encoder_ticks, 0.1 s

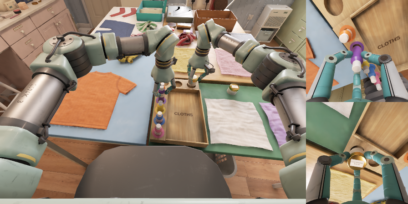R joints 85 25 -85 57 -131 109 94, 638 -219 75, -1 -1 -100, 12 99 -1, 42, tips 0 -28 146, 25 14 147, -26 15 146. L joints 91 5 -93 79 -121 104 -56, 519 -41 101, 0 -1 -100, -12 -99 1, 24, tips 0 20 146, 17 -10 147, -18 -10 146. Torso joints 325. Base. Head 0 52. Camera 103 -1 553, 62 0 -79, 0 -100 0
3011,2327,1081,2701,555,3294,3119,42,0,-28,146,25,14,147,-26,15,146,3083,2109,987,2948,669,3235,1413,24,0,20,146,17,-10,147,-18,-10,146,325,0,0,2048,2048,2635

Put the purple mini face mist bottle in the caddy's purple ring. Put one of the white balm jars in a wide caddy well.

3004,2326,1083,2699,555,3287,3120,27,0,-15,141,8,4,140,-10,5,139,3074,2109,984,2948,664,3226,1417,10,0,7,140,1,0,138,-2,-1,138,325,0,0,2048,2048,2635
